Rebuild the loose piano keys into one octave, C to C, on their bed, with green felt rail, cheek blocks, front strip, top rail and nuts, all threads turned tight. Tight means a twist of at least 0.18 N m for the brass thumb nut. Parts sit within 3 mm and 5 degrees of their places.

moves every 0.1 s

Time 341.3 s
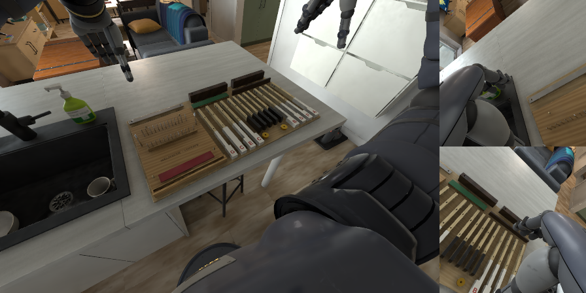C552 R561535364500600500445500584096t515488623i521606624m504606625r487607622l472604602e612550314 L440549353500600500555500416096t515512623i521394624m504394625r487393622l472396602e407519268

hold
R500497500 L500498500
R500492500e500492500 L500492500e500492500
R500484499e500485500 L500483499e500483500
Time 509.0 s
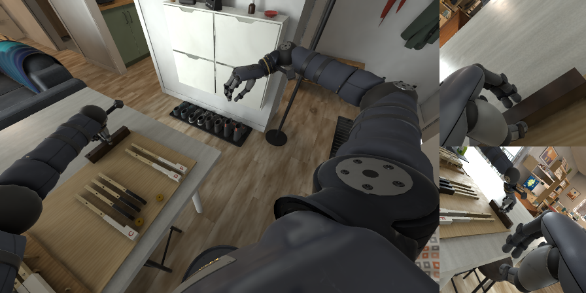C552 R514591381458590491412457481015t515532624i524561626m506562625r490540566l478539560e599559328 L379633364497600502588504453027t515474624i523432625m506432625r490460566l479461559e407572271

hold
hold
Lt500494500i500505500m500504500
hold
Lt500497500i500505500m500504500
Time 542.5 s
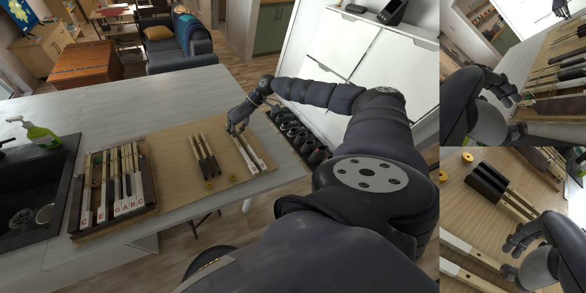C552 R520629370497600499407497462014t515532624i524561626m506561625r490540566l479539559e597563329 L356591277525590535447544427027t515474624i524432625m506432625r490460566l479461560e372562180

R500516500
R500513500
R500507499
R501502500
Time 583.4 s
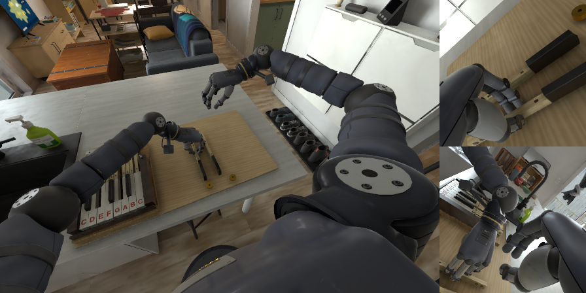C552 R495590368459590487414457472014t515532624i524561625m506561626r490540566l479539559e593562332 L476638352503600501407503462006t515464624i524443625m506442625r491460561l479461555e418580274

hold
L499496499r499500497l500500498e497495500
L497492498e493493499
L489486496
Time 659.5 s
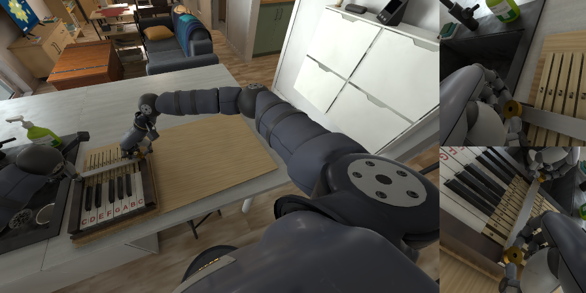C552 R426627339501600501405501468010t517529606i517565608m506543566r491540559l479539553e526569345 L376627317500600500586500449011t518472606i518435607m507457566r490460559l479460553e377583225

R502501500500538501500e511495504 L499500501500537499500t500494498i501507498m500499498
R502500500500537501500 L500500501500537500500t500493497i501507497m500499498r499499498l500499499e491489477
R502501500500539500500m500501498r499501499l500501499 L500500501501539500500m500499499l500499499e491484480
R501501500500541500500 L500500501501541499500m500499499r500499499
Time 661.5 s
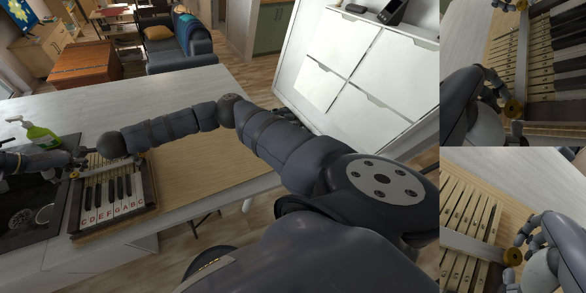C552 R427627338500600500474500596021t516522607i517571608m506544567r490541559l478541553e511572339 L376627318500600499441500420020t517478606i517429608m506456566r490458559l479460553e374575224

R500500501500451500500m500500506r500500503l500499503 L501500498501456501500i500499500m500500506l500501504
R500499501500453500500m500499505r500500502l500500503 L501500499501458500500m500501505r500500504
R499499501499455501500r500500502l500500502e529489511 L501500499500460499500m500501504r500500502e501508486
R499500501499458501500m500499502 L500500499500462499500r500500502l501500502e506520494
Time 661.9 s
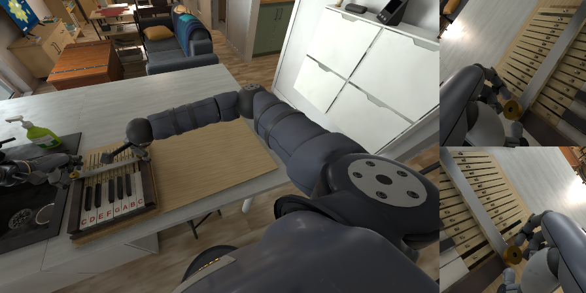C552 R427627338501600500418501557021t517522606i517571608m506544573r490541563l478540557e525569345 L376627317500600500498500400021t517478606i517428608m506457573r490459564l478461557e372575214

R499500501499460501500r500500502 L500500499500463500500e509525500
R499500500499461500500r500500502l500500501 L499500499500464500500r500500502
R499499501499462500500 L500500500500465500500l500500501
R499499501499463501500r500500502 L500500500500466500500l500500501
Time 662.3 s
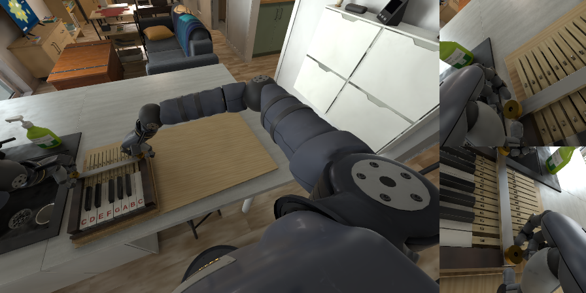C552 R427627339501600500400501503020t517522606i517571608m506543574r490541565l478540559e529565346 L376626317501600501549500413021t517478606i517428608m506457574r490459566l479461559e375583215

R498499501499464501500t500502500i500498500l501499501 L501501499499467500500t500498500i500502500
R499501500500463500500i500497499r500499500 L500501499499466500500r500500499
R498500499500461500500i500498500e478519490 L501500500499464500500r500501500
R499500499500459500500t500502499i500498499e471522486 L501500499499463500500t500498499i501502499r500500499
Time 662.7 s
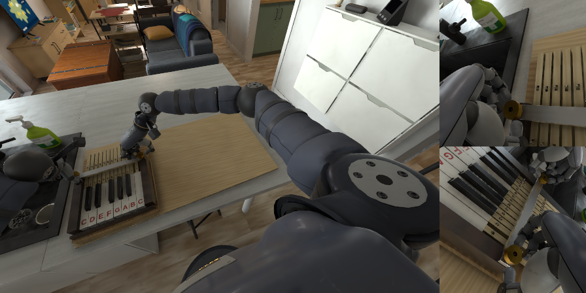C552 R426627339501600500413501451018t517524606i517569608m506543574r490540566l479539560e523570344 L376627317501600501585500447018t517477606i517430608m506457574r490460566l479461559e379588224

R499500499500458500500t500501500i500501500 L501500499498462500500t500499500i500501500r500501500
R500500499500459500500t500503500i500496500 L501500500498463500500t500499500i500503500r500500499
R499499499500468500500t501504500i501495500r500500501 L501500500499471500500t500498501r500500501e513502527
R499499500500480500500t501504500 L501501499499482500500t500496500i500505500
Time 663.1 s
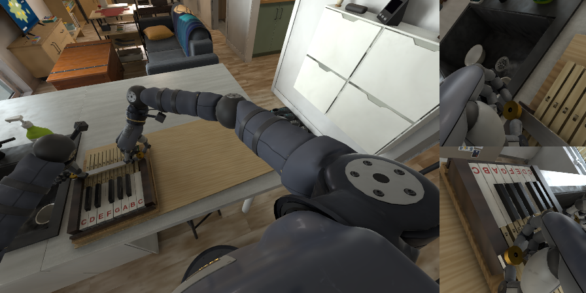C552 R426627338500600500452500412013t517527606i517566608m506543574r490540566l479539560e508572337 L376626317500600501600500494015t517475606i517433607m506457574r490460566l479461559e386591236

R500500500500491500500i500501500 L501500498499491500500t500496500i500505500
Rt500499500i500499499 L501500499499497500500t500496500i500505500
Rt500501499i501495498m500500499r500501498l500500499 Lt500501500i500501500r500500499
Rt500504498i501492497m500500497r500500497l500500497 L501500500t500498498i501503498m500500499r500500498l500499499
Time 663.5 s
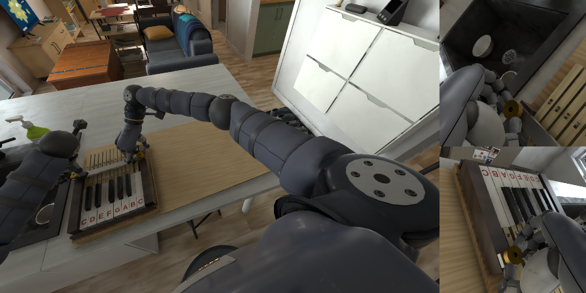C552 R426627338500600499459499409012t518528606i517566608m506543574r490540566l479539559e505572336 L376627317500600500600500502011t517472607i517436608m506457574r490460566l479461559e387591238

R501500500501501500500l501500497 L501500500500501500500t500495497i501506496m500500497r500500497l501500497
R501500500501507500500t500505498i501493497m500500497r500500497 L501500500500507500500t500494497i501507496r500500497l501500497
R502500501500516500500m500500497r500500497l501501497 L500500500500516500500t501493498i501508497m500500497r500500497l501500497
R502500501500529500500t500507498i501492497m500500497 L500500500500527500500m500500497r500500497
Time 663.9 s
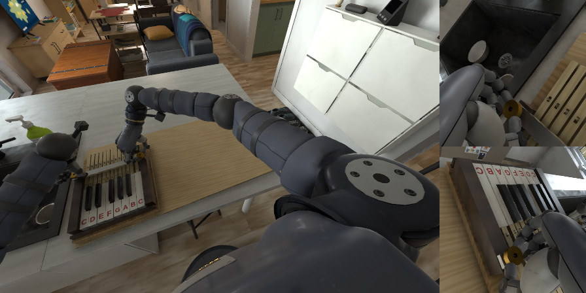C552 R426627338500600500449500414010t517529605i518564607m506543570r491540562l479539556e509573338 L376627317500600500600500491010t517471606i518436607m507457571r490460563l479461556e385590236

R501500501500540500500m500500497r500500497l500500498e540501517 L499500500500536500500m500500497r500500497l500500498
R502500501500543501500m500500497l500500498 L499500501500539500500m500500497r500500497l500500498
R502500501500543501500t502506498m500500497r499500497l500500498 L499500501500539500500
R502500501500542500500 L500500501500538500500m500500497r500499497l500499498e487488472
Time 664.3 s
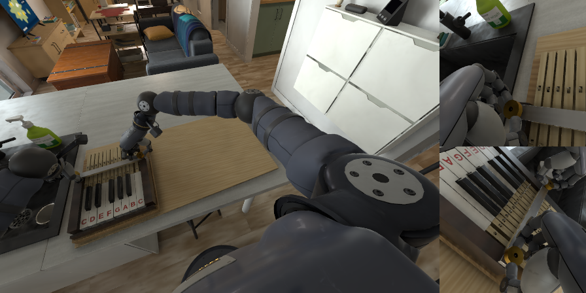C552 R426627339501600501410501457009t516530606i518564607m507543566r491540559l479540553e525572344 L376627317500600499580500440010t518471606i518436608m507457567r490460559l479461554e379587223

R502500501500541501500m500501497r500501498l500501498e519495506 L500500501501537500500
R502500501500540501500 L500500501501536500500
R502500500500540501500 L500500501500536500500m500499498r499499499l500499499
R502500500500541500500m500501499r499501499l500501499 L500500501500538500500e493485490
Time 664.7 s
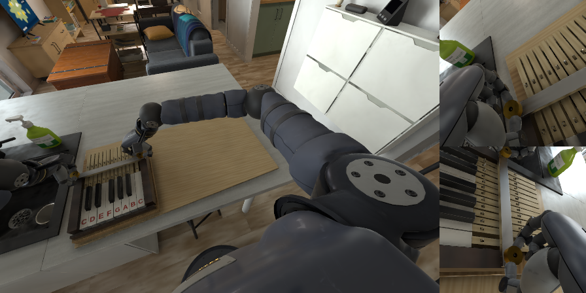C552 R427627339501600500401501515009t517530606i518564607m507544563r491541557l479541551e530571345 L376627317500600500538500407009t518471606i518436608m507456564r490459557l479460552e375582215

R501500500500543500500 L500500501500539499500
R501500500501545500500 L500500501500540499500m500499499r500499499l500499499
R501500500501547500500r500502500 L500500501500542500500
R501500499501548500500 L501500501501544500500
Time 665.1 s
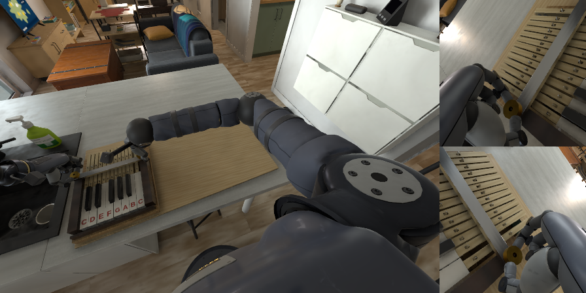C552 R427627338500600500430500572010t518530606i518564607m506545563r490542556l478542551e523576342 L376627318500600499480499402010t518470606i518437608m507455563r490458556l478458551e374579216

R501500500501550500500 L501500501501546500500
R500500500500550500500e459509479 L501500501500546500500
R500500500500547500500 L501500501500543500500
R500500500500541499500t500504498i501495498 L501500501500537500500t499496499i501506498r500499500
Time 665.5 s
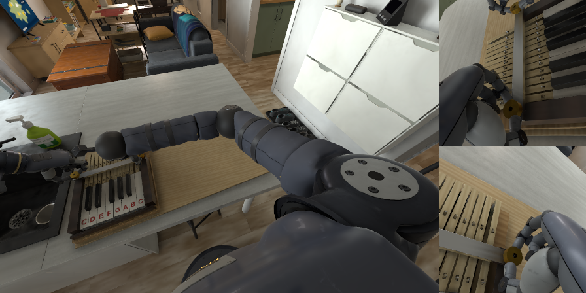C552 R427627338499600500494500600010t518529606i518563607m506545563r490543556l478542551e508580334 L376627318500600500425500434010t518470606i518436608m507455563r490458556l478458551e377579230

R501500500500529499500t500501500i500499500e475502484 L501499501500527500500t500499500i500501500r500499500
R500500500501515499500t500499500i500501500e487492495 L501499501500514500500t500501500i500499500r500501500
R501500501500498500500t500497500i500502500 L500500500500498500500t500503500i500498499r500501500
R501500501500483500500t500496500i499503499e512491512 L500500500500483501500t499504499i500497499
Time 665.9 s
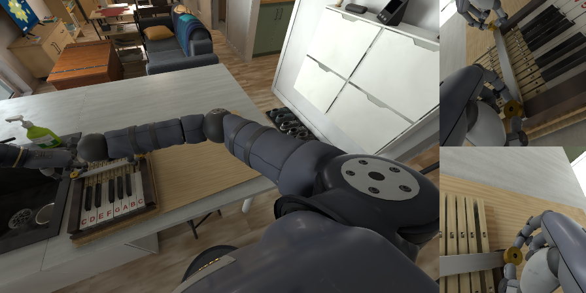C552 R427627338500600501518499598013t517528607i518565608m506545563r490543556l478542551e502579331 L376627318501600500412501452012t519472607i517435608m507455563r490458556l478458551e379577237

R501500501500469500500t500495500i499505500m500500501r500499501l500500501 L500500499499468501500t499505500i499495500m500500501r500500501l500500501
R500500501499459500500t499495500i499505500m500499505r500498503l500499503 L500500499500459500500t499504500i499494500m500501505r500500503l500502504e488502459
R500500500499456500500t499497500m500498507r500499503l501497504 L499500498501456500500t499503500i499496500m500502507r500501503l500501503
R500499500500456500500m500498508r500499506l500499504 L500499498501456500500m500502508r500501506l501502505
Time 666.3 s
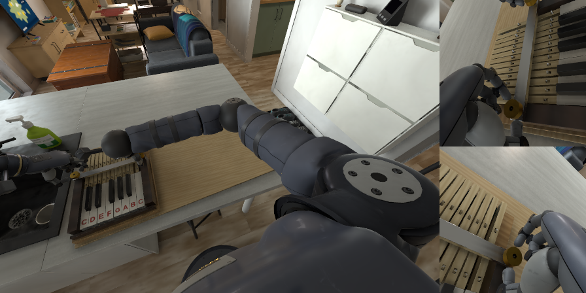C552 R427627338500600500466500594020t517522607i517571608m506544567r490541559l478540553e514576339 L375627318500600499449499414020t517477606i517428608m507456567r490459559l478460554e375578222

R500500500500456500500m500500506r500499505l500499503 L501500499500456500500m500500506r500501505l500500503
R500500501499457500500r500500504 L501500500500457500500r500501504l500500503e503514484
R499500501499457500500m500501502r500500502l501500502 L501500500501458500500m500500502r500500502l500500502e512532492
R499499500499457501500r500500502 L501500499501457500500r500500502e517538501
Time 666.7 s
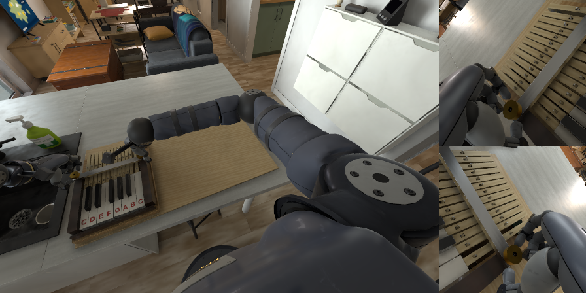C552 R427627339501600500417501556021t517522607i517571608m506544573r490541564l478539557e526572344 L376627317500600500509500400021t517478606i517428608m507456573r490460564l478460558e376584214

R499499500499458501500l500500502 L500500499500457500500r500500502
R499499500499458501500l500500502 L500500499500458500500l501500501
R499499501499460501500 L500500499499459500500
R498499501499462501500 L501501499499460500500
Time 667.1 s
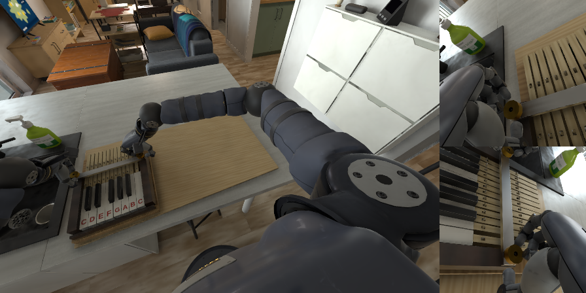C552 R427627339501600500400501499021t517522607i517571608m506544574r490541566l478539559e530569346 L376626317500600501565500424020t517478606i517428608m507457574r490460566l479460559e381593219

R498499500500462500500t500501500i500499500 L501501500499461500500i500501500l500501501
R498500499500460500500t500504499i500497499 L501501499499460500500t500497500i501503499m500500499r500500499l500501500
R499500499499458501500t500501500i500499500 L501500499499458500500t500499500i500501500m500499500r499500500
R499499500499458501500t500503499i500497499r500500499 L501501500498458500500t500497499i500503499m500500499r500500499
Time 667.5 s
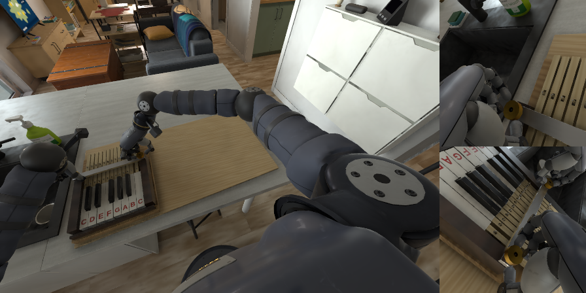C552 R426627339501600500417501444018t517524606i517569607m506544574r490541566l478539559e522572343 L376626317500600501596500473018t517476606i517430607m507457573r490460566l479461559e388598231

R499500500500459500500t501500500i500499500r500499500 L502501500498458500500t499500500i500501500m500500501r500500501e520499539
R499500499500464500500t500501500i500498500r500500501 L503500501499464500500t500499500i500502500l500500501e503479531
R499499499500474500500t501503501i500500501r500500501 L502500500499474500500t501497501i501504501e487464521
R500499499501485500500t500504500 L499499498499484500500t501496501e486468512
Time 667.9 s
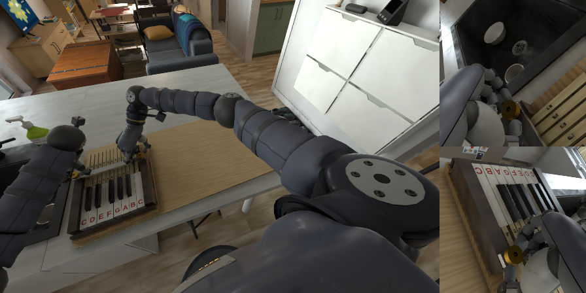C552 R426627338500600500455500411016t517526606i517568608m506544574r490540566l479539559e508572337 L377627317499600501597500523015t517475606i517432607m507457574r490460566l478461560e390591244

R500500499501494500500t500504500i500501500 L500499497499493499500t501496500i501505500
Rt500503500 L501499499t500499500i500501500
Lt500499498i500503498m500500499r500500499l501500499
Rt500498500i500499500 L501500500t499496497i500505497m500500497r500500497l501500497
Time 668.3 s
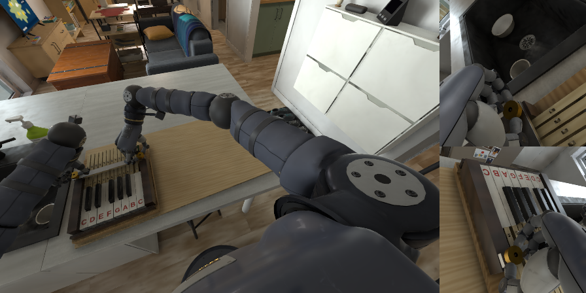C552 R426627338500600500460500409012t517529607i517569608m506544574r490540566l479539559e506571336 L376627317500600500596500530012t518473607i518435608m507457574r490460566l479461560e388587245

Rt500501499i500496499m500500499r500500499l500500499 Lt500495498i501506497
Rt500504498i501493498m500500497r500500497l500500497 Lt500498500i501503499m500500497r500500497l501500497
Rt501507497i502492497l501500497 Lt499500500m500500497r500500497l501500497
Rt501507498i501493498m500500497r500500497 Lm500500497r500500497
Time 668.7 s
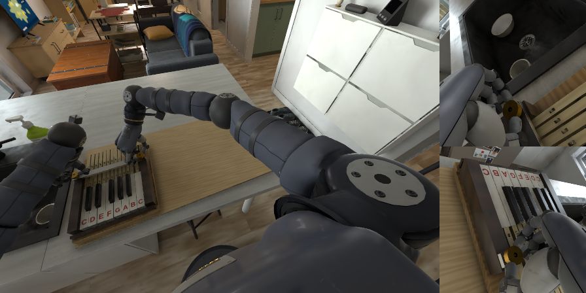C552 R426627338500600500459500409010t517530606i518565607m507544571r490540564l479539557e506571336 L377627317500600500596500529011t518472606i518435607m507457570r490460562l479461556e389587245

Rm500500497r500500497l501501498 Li500503499m500500497r500500497l500499498
Rm500500497l500501498 Lt500499499m500500497r500499498
R500500499m500500497r500500497l500500498
Rt501506497m500500497l500500498 L501500500500501500500t500498499m500499498r500499499l500499499
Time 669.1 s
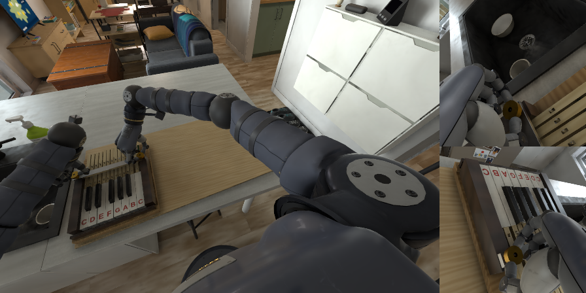C552 R426627338500600500459500409009t517531606i518565607m507544567r490540561l479540554e506571336 L377627317500600500596500529011t518472606i518435607m507456566r490460560l479460554e389587245

R500500499500507500500m500500497r500501497l500501498 L501500499500507500500t499499500r499499498
R501500500500516500500 L500500499500516500500
R501500500500528500500m500501497r500501498l500501498 L500500499500528500500r500499499
R501500500500539500500 L499500499500538500500i501504498e479492468
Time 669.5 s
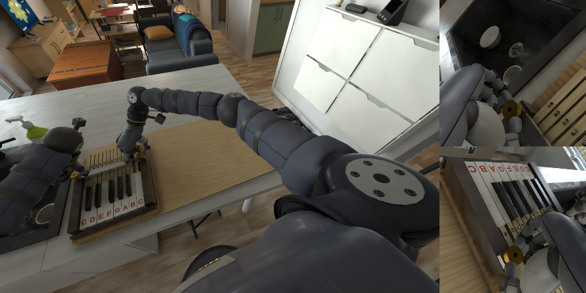C552 R426627338501600500440501420009t518530606i518564607m507544564r490541558l478541552e513573339 L377627317500600500600500507012t518472606i517435608m507455565r490459558l479459553e385587240

R501500500500543500500 L499500499500542500500t500498499i501505498m500500499r500499499l500499499
R501500500500542501500r499501499 L499500500501542500500t500497498m500500498r499499498
R501500500500540501500 L499500500501541500500t500496498i501506498l500499498
R501500500500539500500 L499499500501540500500t499496498i501507497r500499499
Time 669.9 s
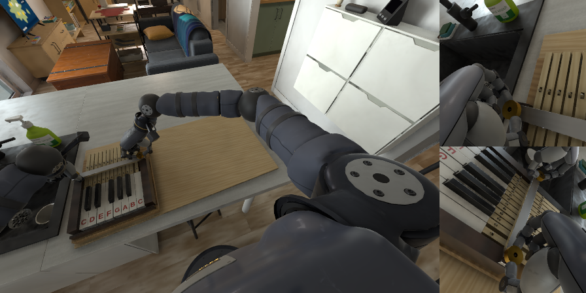C552 R426627338500600501405500469009t517530606i518564607m507545563r490542556l478542551e527572344 L376627317500600499586500448011t518471606i518435607m507455564r490458557l478458552e377583225

R501500500500539500500e511496503 L499499500500539500500t499496498r500499499e489487472
R501500500500539500500 L499499500500539499500t499494498i501509497
R501500499500541500500 L499499501501541499500t500494498
R501500499500543500500 L499499501501543499500m500499499e492484485
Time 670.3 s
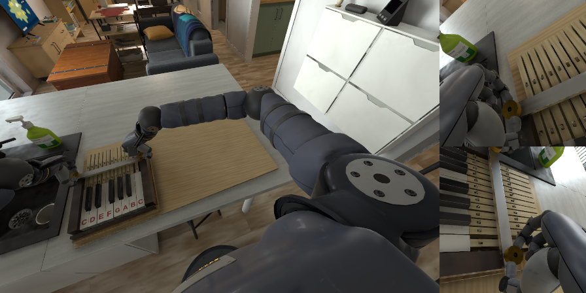C552 R427627338501600500403501526009t517530606i518565607m507545563r490542556l478542551e529572345 L376627317500600499543499410010t517471606i518436607m507456563r490457556l478458551e374578215

R501500500500544501500 L499500500501543500500
R500500500500543500500 L499500501501542500500
R500500500500542500500 L499500501501541499500
R500500500500542499500e468507487 L499500501500541499500
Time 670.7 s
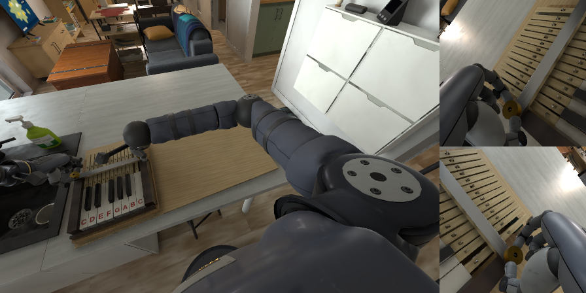C552 R427627338499600500437500577009t517530606i518564607m507545563r490542556l478542551e521577341 L376627318500600499482499402010t518471606i518436607m507455562r490457556l478458551e372574215

R500500500500544499500 L499500501500543499500
R500500500501545499500 L500500502500544500500
R500500500500544499500e463505479 L500499502501544500500
R500500500500541499500t501505498i501496498 L500499501500541500500t500496498i501506498
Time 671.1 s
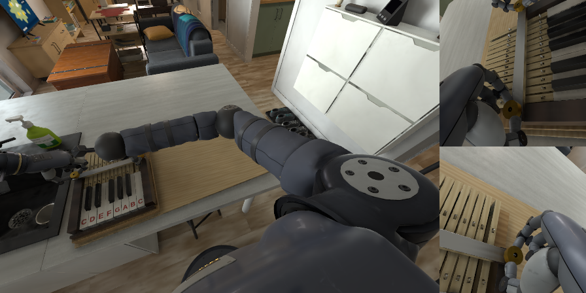C552 R427627338499600500495500600010t517530606i518564607m507545563r490542556l478542551e507580334 L376627318500600500427500431010t518471606i518436608m507455562r490457556l478458551e375576228

R500500500500531499500t500501500i500499500 L500499501500530500500t500499499i501502499
R500500500500517499500t500499500i500501500e484496491 L500499501500517500500t500501500i500499500
R501500500499500499500t500497500i499502500e497490503 L500500501499500500500t499503500i500498500
R501500501499485499500t500496501i499503500e510491511 L500500500499485500500t499504500i500497500
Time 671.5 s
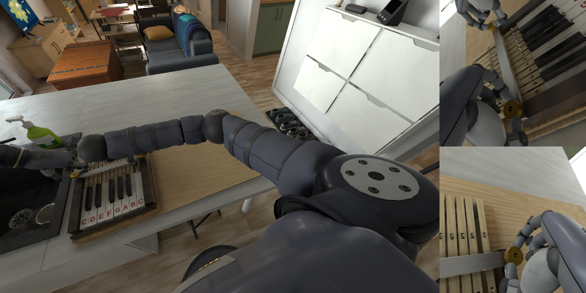C552 R427627338499600501521500598012t517529606i517566608m507545563r490542556l478542551e501579330 L376627318500600500412500452013t518472607i518434608m507455562r490457556l478458551e378575236

R501500501500470499500t500495500i499504499m500500501 L499500500499470500500t498504500i499496499m500500501
R501499501500460499500t500495500i500504500m500499505r500499504l501498503e531491521 L499500499500460500500t499504500i499495500m500501505r500501502l500501501
R501500500500456499500i500503500m500499506l501498506 L500499498500457500500m500502507r500502506l501502505
R501500501499456500500m500500506r500499507l500499504 L501499498500457500500m500502508r500501504l500502504e490492467
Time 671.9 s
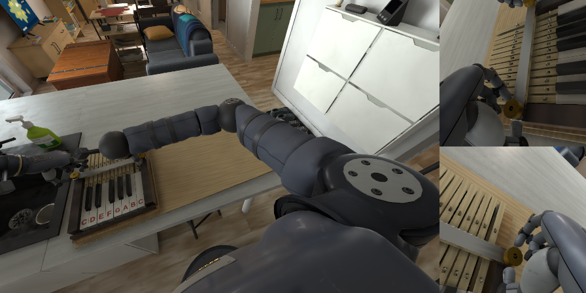C552 R427627338501600501469499595020t517523606i517571607m507544567r490541560l479540554e512576338 L376627318500600499447499415020t517477606i517429608m507456567r490458558l478459553e374576222

R500500501499456500500m500500506l500500502 L501500499501457500500m500500506r500503504l501502506
R500500501499457500500m500499505r500499504l500500502 L501500499501458500500m500500504r500502504e499506481
R500500501499458501500r500500502 L501500499500459500500l501500504e506522489
R500499501499458501500r500500502l500500502 L500500499500459500500m500500501l500500502e511531498
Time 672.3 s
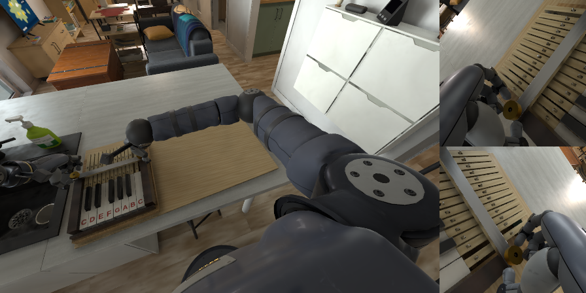C552 R427627338501600500419501559020t517522606i517571607m507543573r490540565l478539557e525572344 L376627317500600500506500400020t517478606i517428608m507457573r490461564l479461559e373578214

R499499501500458500500m500500501l500500502 L500500499500459500500r500499501e513531505
R499499501500459500500 L500500499500459500500r500499501
R499500501499461501500 L500501499500460501500r500499501
R498500501499463501500 L500501500499462501500
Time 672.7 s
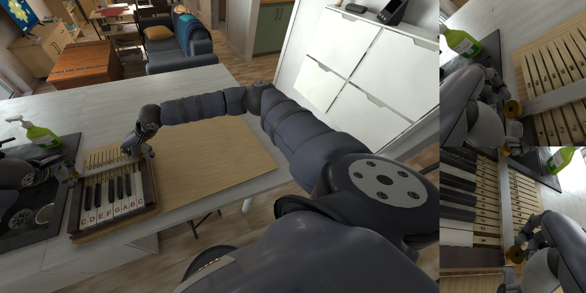C552 R427627338501600501400501503020t517522606i517571607m507543574r490540566l478539559e530568346 L376626317500600501561501420020t517478606i517428608m507456574r490460565l478461560e378588217

R498499501499463500500t500502500i500498500 L501501500499463500500t500498500i500502500r500500501
R499499500499461500500m500500499r500500499l501500500 L501500499499461500500i500503499r500500501
R499499500499459500500m499500500r501500500 L501501499499459500500i500502500
R499500499500458500500t500502500i500498500r500500499 L501501499498459500500t500498499i500502499r500500499
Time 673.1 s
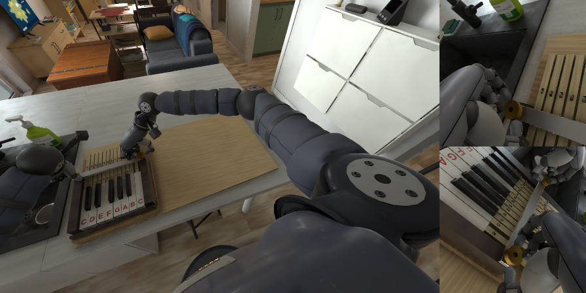C552 R426627339501600500414501449017t517524606i517569607m506543574r490540566l479539559e523571343 L376626317500600502594501465017t517476606i517431607m507456574r490460566l479461560e384593229

R499500499500457500500t500499500i500499500r500500501 L501501500498458500500t500499500i500499500r500500499e520503538
R499501499500460500500t500502499i500497499m500500499r500500499l500500499 L502501500499461500500t501497500i501505500r499500500
R499500499500471500500t500504500i500496500m501500500r500500501l500499500 L502500500499471500500t501497501r500500501e512495526
R500500499500483500500 L502501499498483499500t500496500e499486515
